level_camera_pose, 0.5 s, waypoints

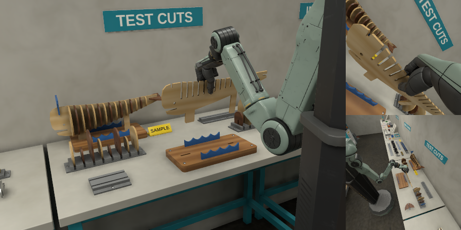R 124 269 1131, 15 94 30, -41 -21 88, 0, tips 19 46 148, 30 65 150, 8 65 149, -14 51 68. Base. Camera 1307, -2 31 95, 100 5 0
R531567533515594530459479588000t500500500i500500500m500500500r500500500 B500500500

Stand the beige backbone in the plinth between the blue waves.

R526581508513594533459475588000t502520493i498489496m499490495
